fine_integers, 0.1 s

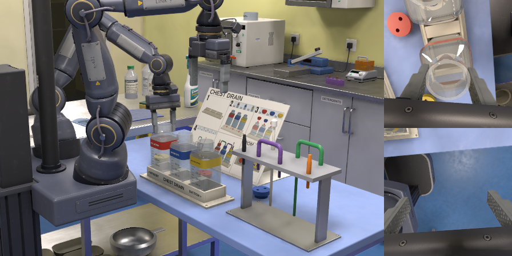R 227 -430 1270, 0 0 -100, 0 -100 0, 110. L 388 -14 1034, -2 -11 -99, -96 27 -1, 53. Base. Camera -694 -1498 1534, 61 75 -26, 78 -63 1
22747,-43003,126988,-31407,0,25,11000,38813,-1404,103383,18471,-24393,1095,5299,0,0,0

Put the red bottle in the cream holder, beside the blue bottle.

22749,-42999,126988,-31407,0,17,11000,38967,-1509,103019,18462,-24374,1005,4828,1,-3,0
